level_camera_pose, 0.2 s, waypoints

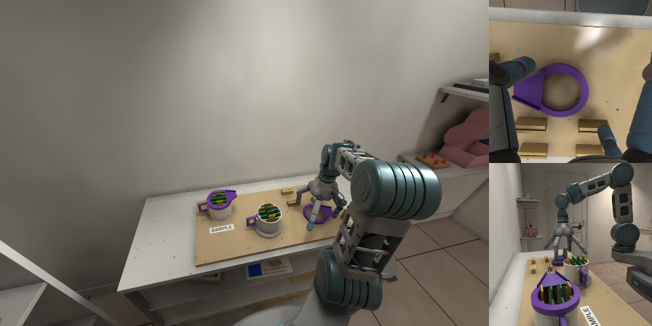R 299 580 489, 0 100 0, -86 0 50, 124, tips 0 -72 158, 124 0 138, 0 72 157, -124 0 138. Camera 1523, 0 58 81, 100 0 0
R575645372500600500414500550124t500500500i500500500m500500500r500500500

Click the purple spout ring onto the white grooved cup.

R576645373500600500423500563124t500499500
